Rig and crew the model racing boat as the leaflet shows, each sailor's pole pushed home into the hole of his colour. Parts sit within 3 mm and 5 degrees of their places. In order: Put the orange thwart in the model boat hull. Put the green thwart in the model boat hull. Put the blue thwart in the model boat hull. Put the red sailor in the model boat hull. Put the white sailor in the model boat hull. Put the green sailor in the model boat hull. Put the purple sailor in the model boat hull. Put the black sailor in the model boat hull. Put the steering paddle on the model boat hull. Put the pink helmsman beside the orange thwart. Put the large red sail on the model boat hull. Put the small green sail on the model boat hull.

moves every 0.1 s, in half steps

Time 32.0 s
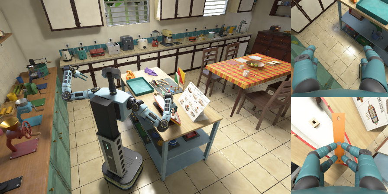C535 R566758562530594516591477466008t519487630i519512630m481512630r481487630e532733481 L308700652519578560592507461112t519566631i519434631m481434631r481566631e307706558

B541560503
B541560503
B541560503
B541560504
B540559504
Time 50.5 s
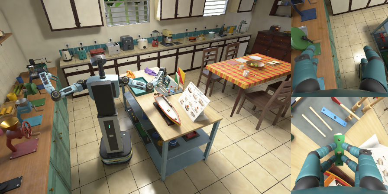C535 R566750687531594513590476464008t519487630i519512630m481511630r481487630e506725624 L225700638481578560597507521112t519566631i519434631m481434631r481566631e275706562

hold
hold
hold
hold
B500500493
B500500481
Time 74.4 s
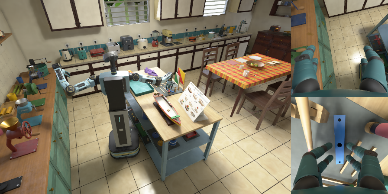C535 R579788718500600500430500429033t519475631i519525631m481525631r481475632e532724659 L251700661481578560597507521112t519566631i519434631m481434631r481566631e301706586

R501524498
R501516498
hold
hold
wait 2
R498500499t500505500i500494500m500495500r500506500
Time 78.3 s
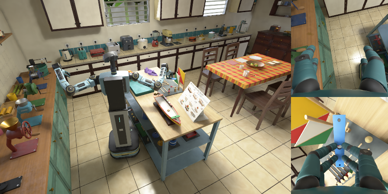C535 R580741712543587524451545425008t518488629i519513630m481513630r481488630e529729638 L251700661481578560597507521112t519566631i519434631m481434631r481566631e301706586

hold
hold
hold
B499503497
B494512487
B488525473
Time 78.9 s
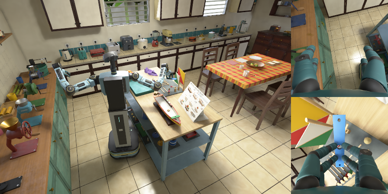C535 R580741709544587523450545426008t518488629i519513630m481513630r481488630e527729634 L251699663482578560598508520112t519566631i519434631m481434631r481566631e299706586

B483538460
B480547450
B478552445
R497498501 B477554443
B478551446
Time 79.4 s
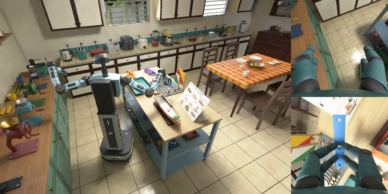C535 R567740662548587515437545437008t518488629i519513630m481513630r481488630e503729599 L235700678494578563600507501112t519566631i519434631m481434631r481566631e269706595

B481545452
B485535462
B489523474
B495510488
hold
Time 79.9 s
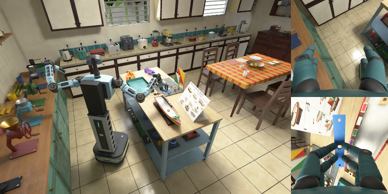C535 R554739633549586509430546445008t518488629i519513630m481513630r481488630e484729579 L227700690502578563599507489112t519566631i519434631m481434631r481566631e251706603

hold
hold
hold
hold
hold
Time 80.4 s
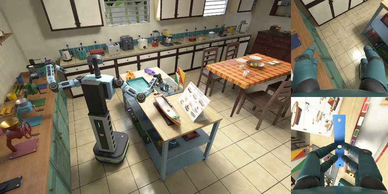C535 R556740633549587509430545445008t518488629i519513630m481513630r481488630e484729579 L228700691501578563599507489112t519566631i519434631m481434631r481566631e251706603

hold
hold
R509496493496492499500
R517490483492482499500
R528484472488472498500
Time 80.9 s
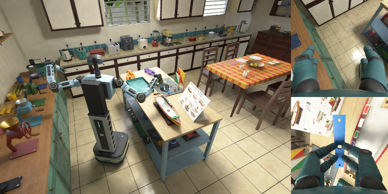C535 R557739632549587509432544441008t518488629i519513630m481513630r481488630e484729579 L228700691501578563599507489112t519566631i519434631m481434631r481566631e251706603

R537482465484464496500
R543482461482460497500
R544482457480458497500
R540484455480456497500
R535488453479456499500
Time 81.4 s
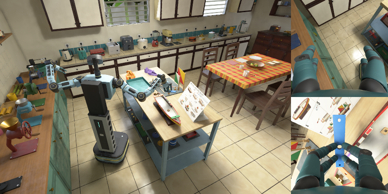C535 R565736624547587512453536420008t519488629i519513630m481513630r481488630e485725579 L228700691501578563599507489112t519566631i519434631m481434631r481566631e251706603

R527496450480456501500
R520502448481456506500
R512510445482456508500
R505516442481458510500
R497526439480458514500
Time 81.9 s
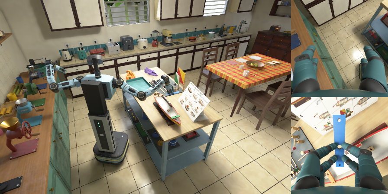C535 R569737613539591514480523405008t519488629i519513630m481513630r481488630e486722578 L228700691501578563599507489112t519566631i519434631m481434631r481566631e251706603

R491532439481460516500
R484540436481460521500
R477544436481462521500e499504497
R473550434481462523500e497506497
R469552435482462525500
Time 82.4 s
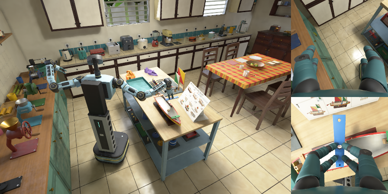C535 R566745600522597510507509401008t519488629i519513630m481513630r481488630e485722576 L228700691501578563599507489112t519566631i519434631m481434631r481566631e251706603

R466554436481464527500
R466554436481464527500
R471554442483468523500
R476550450486472520500
R483544466491482514500
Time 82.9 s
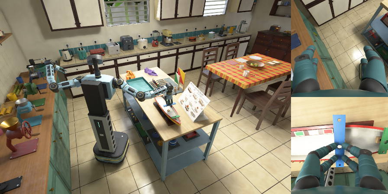C535 R559757587503600501530501405008t519488629i519513630m481513630r481488630e484721574 L228700691501578563599507489112t519566631i519434631m481434631r481566631e251706603

R490538481
R494526493497496503500
R498518499
hold
hold
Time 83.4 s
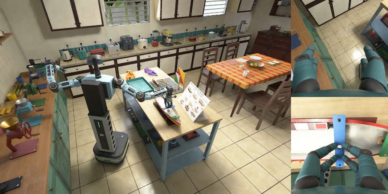C535 R558763584499600499535499406008t519488629i519513630m481513630r481488630e484721574 L228700691501578563599507489112t519566631i519434631m481434631r481566631e251706603

hold
hold
R497500501501500498500
R497502501
R497506501
R497510501503500499500
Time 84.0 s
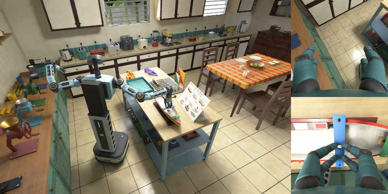C535 R557764584500600499535499406008t519488629i519513630m481513630r481488630e483722573 L228700691501578563599507489112t519566631i519434631m481434631r481566631e251706603

R500512500
R500512500
R500512500
R499512502
R499510502
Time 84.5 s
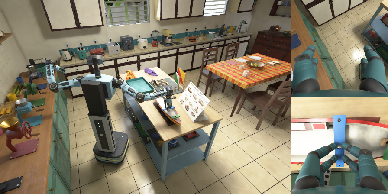C535 R557766584500600500535500406008t519488629i519513630m481513630r481488630e483723573 L228700691501578563599507489112t519566631i519434631m481434631r481566631e251706603

R499510502
hold
hold
R500500500
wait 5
Rt500508497i500484493m500485493r500516493
Rt500502499i500492496m500493496r500508496
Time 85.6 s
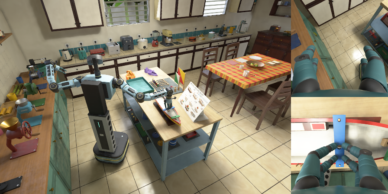C535 R557767584500600500535500406009t519488630i519513630m481513630r481488630e483723573 L228700691501578563599507489112t519566631i519434631m481434631r481566631e251706603

Rt500493501i500504500m500505500r500495500
Rt500488502i500512501m500511501r500488501
Rt500488501i500514501m500513501r500486501
Rt500493501i500510501m500509501r500490501
Ri500504500r500496500
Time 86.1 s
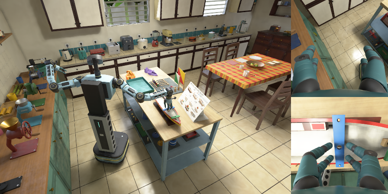C535 R557767584500600500535500406032t519476631i519524631m481524631r481476631e483723573 L228700691501578563599507489112t519566631i519434631m481434631r481566631e251706603

Rr500499500
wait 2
R499476502
R500454504499500497500
R502442518501502487500
R504446534502508477500
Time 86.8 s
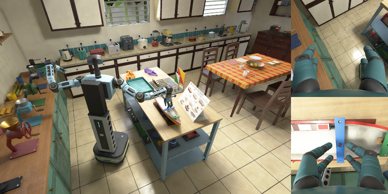C535 R558760586504600500534499406033t519475631i519524631m481524631r481476631e483722573 L228700691501578563599508489112t519566631i519434631m481434631r481566631e251706603

R508458548506512466500
R509470557509514460500
R511476562508514456500
R510480564509514454500
R512480564509516454500
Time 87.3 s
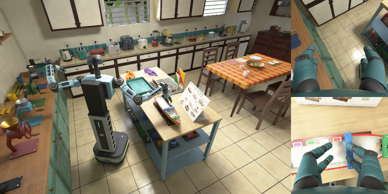C535 R561754597534594503523494403033t519475631i519524631m481524631r481476631e477728569 L228700691501578563599508489112t519566631i519434631m481434631r481566631e251706603

R512480564511516455500
R513482563510514457500
R510484559509514459500e480532501
R509486550507510464500e483530504
R507490539506508472500e488522504
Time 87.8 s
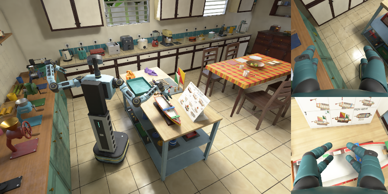C535 R564750609560580503511495401033t519475631i519524631m481524631r481476631e472734568 L228700691501578563599507489112t519566631i519434631m481434631r481566631e251706603

R503494525504504482500
hold
hold
hold
hold
B502500501
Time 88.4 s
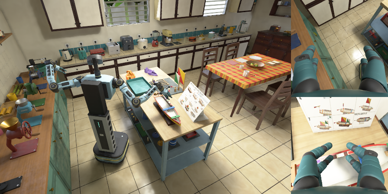C535 R564750611564576503510496401033t519475631i519524631m481524631r481476631e471736568 L228700691501578563599507489112t519566631i519434631m481434631r481566631e251706603

B510499506
B521497512
B531496518
B541495524
B550494529
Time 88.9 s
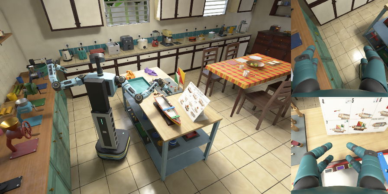C535 R568750639564576507516496401033t519475631i519524631m481524631r481476631e477736587 L227700696497578563600507495112t519566631i519434631m481434631r481566631e255706610

R501500503 B556493532
B560493535
B564493537
B565493538
B564493537
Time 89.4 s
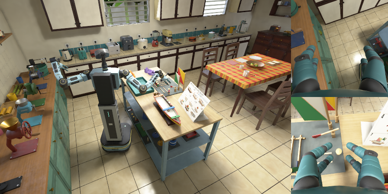C535 R571750700562577516530496405033t519475631i519524631m481524631r481476631e488736634 L225700710489578562599508509112t519566631i519434631m481434631r481566631e265706627

B562494535
B558494533
B551494530
B543495525
B534496520
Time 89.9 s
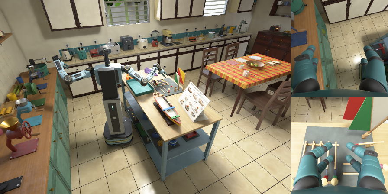C535 R566750750560577522540495409033t519475631i519524631m481524631r481476631e491736677 L222700721482578560598508520112t519566631i519434631m481434631r481566631e271706643

B524497514
B513498508
hold
hold
hold
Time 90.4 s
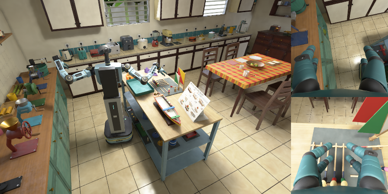C535 R565750757560576524542496409033t519475631i519524631m481524631r481476631e491736687 L221700721480578560597507522112t519566631i519434631m481434631r481566631e272706647

hold
hold
hold
hold
hold
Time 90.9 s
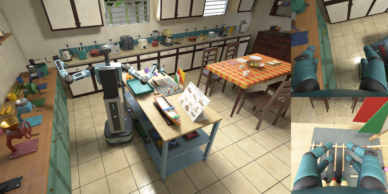C535 R565750758560576524542496409033t519475631i519524631m481524631r481476631e491736687 L221700722481578560597507522112t519566631i519434631m481434631r481566631e272706647

R500522504498502506500t500506500i500496500m500496500r500504500
R501548509498502512500i500495500
R503578516496504518500m500496500r500505500
R503596520495506524500i500499500m500498500r500502500
R502598518493506523500t500505499i500495499m500494499r500506499
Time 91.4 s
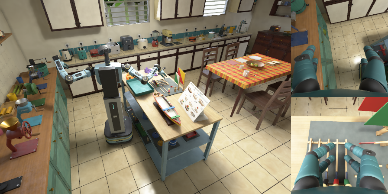C535 R565763760552583520540498408023t519481631i519520631m481520631r481480631e492736689 L221700722481578560597507522112t519566631i519434631m481434631r481566631e272706647

R503586516494504521500t500501499i500498500m500497500r500502500
R500564511496504516500t500504499i500494499m500495499r500506499
R499542508t500498501i500500501m500500501r500500501
R500524504500502506500t500498501
R500514504
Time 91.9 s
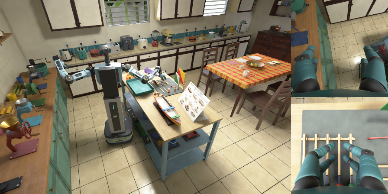C535 R565774762544588517538499407019t519482631i519517631m481517631r481483631e494737694 L221700722481578560597507522112t519566631i519434631m481434631r481566631e272706647

R499508502t500499500i500501500
Rr500499500
hold
hold
R500504500497500507500
R502508501494500515500
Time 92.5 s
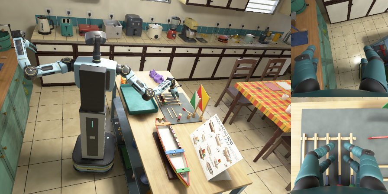C536 R623779647545589512527499404020t519482631i519518631m481518631r481482631e544740587 L276703645487578562599507511112t519566631i519434631m481434631r481566631e319710565

R502512500495500521500
R502514500492500523500
R501514502492500525500
R501514502493500527500
R502516500493500527500
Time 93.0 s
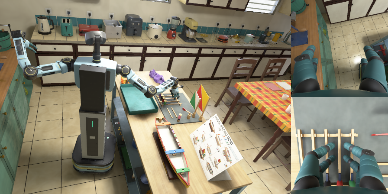C536 R623782647529595508527500404020t519482631i519518631m481518631r481482631e549736594 L276703645487578562599507511112t519566631i519434631m481434631r481566631e319710565

R500516500493500527500
R500516500491500527500
R500516500492500525500
R502516500492500525500
R502516500494500525500
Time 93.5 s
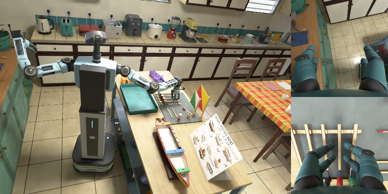C536 R623786647510599502528500404020t519482631i519518631m481518631r481482631e554731603 L277703645487578562599507511112t519566631i519434631m481434631r481566631e319710565

R502522500495502519500
R502528500497502514500
R500530500
R500526498
R500518498
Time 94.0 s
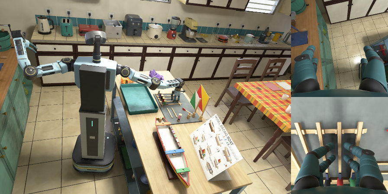C536 R623792647500600500527500404020t519482631i519518631m481518631r481482631e556727612 L277703645487578562599507511112t519566631i519434631m481434631r481566631e319710565

R500512500
hold
hold
hold
hold
Rt500506500i500495500m500494500r500506500
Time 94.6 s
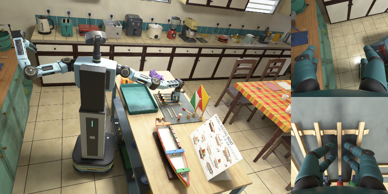C536 R623794647500600500527500404020t519482631i519518631m481518631r481482631e556728613 L277703645487578562599507511112t519566631i519434631m481434631r481566631e319710565

hold
Rt500506500i500495500m500494500
Rt500506500i500495500m500494500r500506500
Rt500506500i500495500m500494500r500506500
Rt500501500i500495500m500499500r500506500
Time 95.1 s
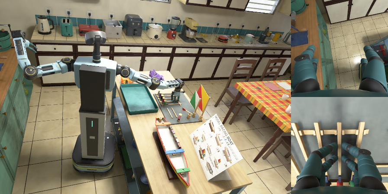C536 R623793647500600500527500404006t518490632i519512632m481512632r481489632e556728613 L276703645487578562599507511112t519566631i519434631m481434631r481566631e319710565

Rt500504498i500496498m500494497r500505498
Rt500508496i500489495m500486494r500511494
Rt500513494i500482491m500479490r500518490
Rt500513493i500481490m500479489r500519489
Rt500513494r500519490
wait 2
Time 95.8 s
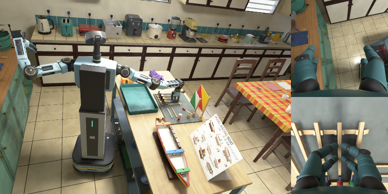C536 R623794647500600500527500404003t519491631i519511631m481510631r481491631e556728613 L277703645487578562599507511112t519566631i519434631m481434631r481566631e319710565

R500480500
R498458500500500498500
R498432500502498492500e500500461
R497414497504498484500e493510445
R498398493507496473500
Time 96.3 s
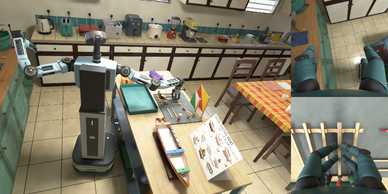C536 R623785647503600501528500404003t519491631i519511631m481510631r481491631e555728607 L277703645487578562599508511112t519566631i519434631m481434631r481566631e319710565

R497386489507496463500
R497380487509496457500
R497378487509498455500
R497380487509498457500
R497388489508496459500
